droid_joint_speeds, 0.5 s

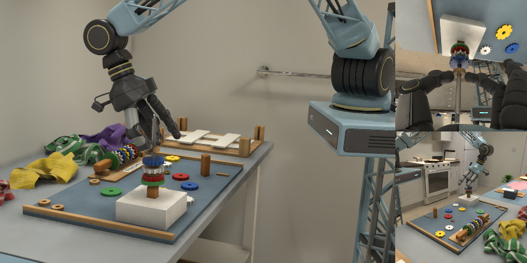R joints -49 48 -48 97 41 80 88, 612 230 967, -42 9 -90, -21 -98 0, 21, tips 0 -27 158, 30 101 173, 0 17 160, -30 100 174. Torso joints 508. Camera 495 1294 1243, 1 -98 -22, -100 -2 4

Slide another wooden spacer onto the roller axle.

[0.08, 0.09, 0.06, -0.07, 0.02, 0.09, 0.00, 0.96, 0.000, 0.000, 0.000, 0.000, 0.000, 0.000, 0.000, 0.000, 0.000, 0.000, 0.000, 0.000, 0.000]
